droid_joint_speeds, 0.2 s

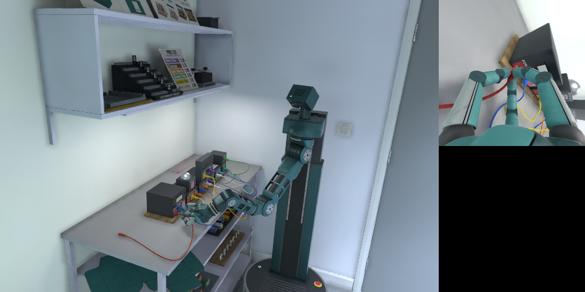R joints 28 39 83 -20 -72 104, 544 -436 901, -10 -92 -38, -88 -10 46, 7, tips 0 -12 151, 9 5 151, -11 7 151. Torso joints 520. Base. Camera 1726 223 1671, -88 -37 -30, -39 92 4

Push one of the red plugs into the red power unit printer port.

[0.14, -0.16, 0.80, 0.30, -0.56, -0.40, 1.00, 0.000, 0.010, -0.005, -0.015, -0.009, -0.014, 0.017, -0.011, -0.014, 0.000, 0.000, 0.000, 0.00]
